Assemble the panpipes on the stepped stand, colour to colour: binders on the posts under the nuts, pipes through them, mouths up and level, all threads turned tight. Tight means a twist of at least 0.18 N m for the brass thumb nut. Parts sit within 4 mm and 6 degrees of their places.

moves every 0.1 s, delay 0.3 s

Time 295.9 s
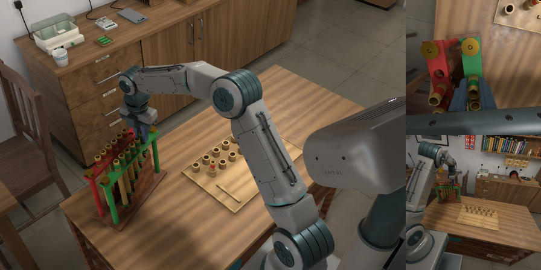C543 R452721479499600501588501453017e519635428

R500500500500500500510
hold
hold
hold
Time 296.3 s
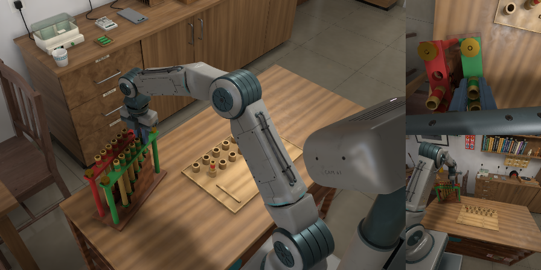C543 R452722479499600501588502453027e519635428

R500494500
R500482500
R502472500500500500505
R507468501
R516480503
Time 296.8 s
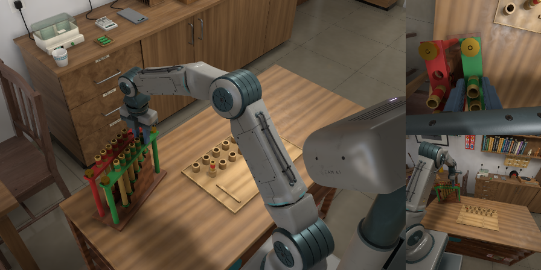C543 R452719479499600501588502453027e519635427

R528501505
R538519506
R544528508
R546532508
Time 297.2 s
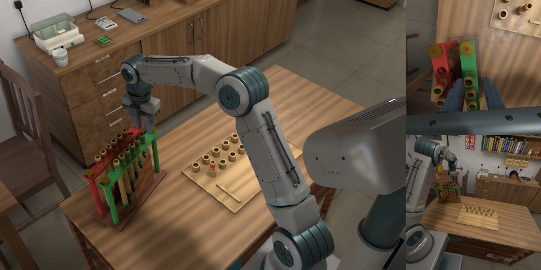C543 R459711480499600501588502453032e524630425

R547533508
R547532508
R547532508
R547532508
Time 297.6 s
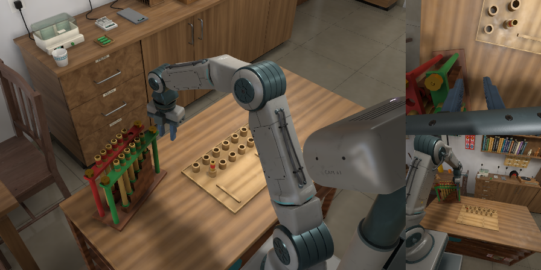C543 R478724484499600501588502453032e533627426

R547532508
R544534508500500499500
R540538507
R530537505
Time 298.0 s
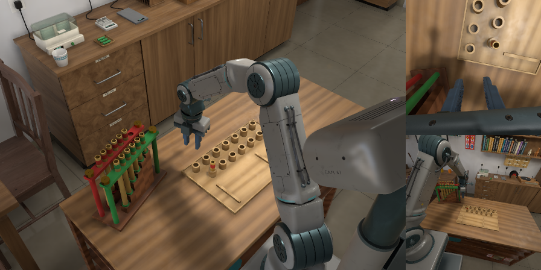C543 R498738487499600501588502453032e541628430

R517531503500500500500
R505521500
R500510499
hold
